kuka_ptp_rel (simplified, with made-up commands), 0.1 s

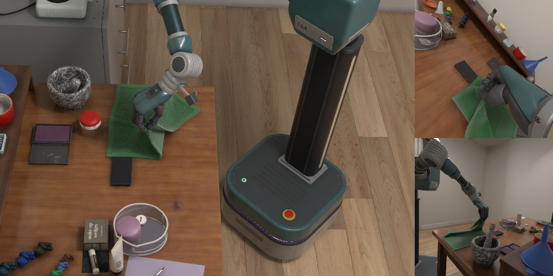R joints 102 43 -126 110 -134 68 -71, 566 -178 109, 4 -1 -100, 90 -43 4, 0, tips 19 45 122, 21 60 126, 4 55 124, -12 53 121, -28 55 109. Torso joints 651. Camera 1429 729 1547, -51 -40 -76, -68 73 7

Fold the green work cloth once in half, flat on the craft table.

PTP_REL {A1 -2.34, A2 1.43, A3 0.56, A4 -3.15, A5 -1.11, A6 -6.12, A7 -6.59}
SET_torso({t1 1.0})
